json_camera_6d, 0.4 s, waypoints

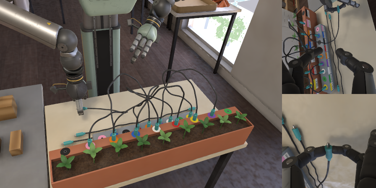R -248 68 922, -1 82 57, -28 -55 79, 7, tips 0 -14 128, 23 88 141, 0 11 129, -23 89 140. L -28 -140 890, -47 88 -1, -10 -4 99, 27, tips 0 24 145, 23 -102 129, 0 -21 146, -23 -102 129. Base. Camera 711, 7 -76 -64
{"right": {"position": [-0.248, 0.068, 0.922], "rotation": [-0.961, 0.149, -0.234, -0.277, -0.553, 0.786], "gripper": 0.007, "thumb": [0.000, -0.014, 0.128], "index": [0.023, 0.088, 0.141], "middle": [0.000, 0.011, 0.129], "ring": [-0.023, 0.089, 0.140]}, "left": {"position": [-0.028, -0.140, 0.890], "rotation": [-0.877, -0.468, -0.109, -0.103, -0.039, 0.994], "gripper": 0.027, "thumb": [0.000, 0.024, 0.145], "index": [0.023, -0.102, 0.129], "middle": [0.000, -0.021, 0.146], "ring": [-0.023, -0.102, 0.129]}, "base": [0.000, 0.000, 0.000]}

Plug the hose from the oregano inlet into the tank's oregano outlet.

{"right": {"position": [-0.252, 0.048, 0.901], "rotation": [-0.887, 0.346, -0.304, -0.395, -0.231, 0.889], "gripper": 0.000, "thumb": [0.000, 0.002, 0.118], "index": [0.023, 0.089, 0.141], "middle": [0.000, -0.015, 0.111], "ring": [-0.023, 0.085, 0.142]}, "left": {"position": [-0.084, -0.134, 0.885], "rotation": [-0.760, -0.491, -0.426, -0.431, -0.111, 0.896], "gripper": 0.027, "thumb": [0.000, 0.024, 0.145], "index": [0.023, -0.103, 0.129], "middle": [0.000, -0.021, 0.146], "ring": [-0.023, -0.102, 0.129]}, "base": [0.000, 0.000, 0.000]}
